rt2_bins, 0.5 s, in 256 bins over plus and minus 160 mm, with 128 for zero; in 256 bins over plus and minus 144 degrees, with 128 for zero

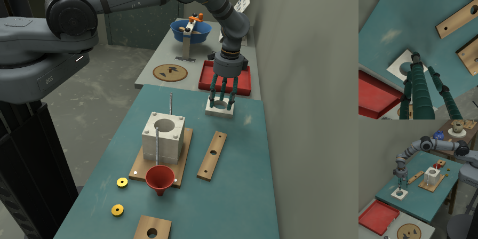R 573 357 69, 0 0 -100, 7 -100 0, 62. Base. Camera 612 -463 628, -19 75 -63, 96 28 5

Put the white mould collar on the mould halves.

0 128 129 91 128 128 128 200 128 128 128
